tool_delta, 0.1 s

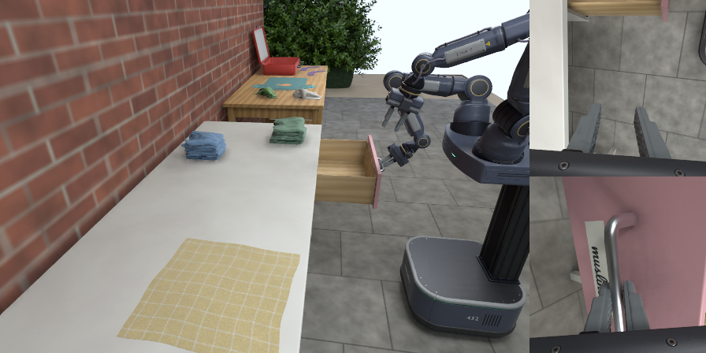R 568 759 1573, -75 64 15, -63 -77 11, 12. L 437 408 1165, -29 95 13, 93 31 -18, 35. Base. Camera 1457, -1 46 89, 100 3 0

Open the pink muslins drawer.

R503499500500501501488 L500500500 B494500500
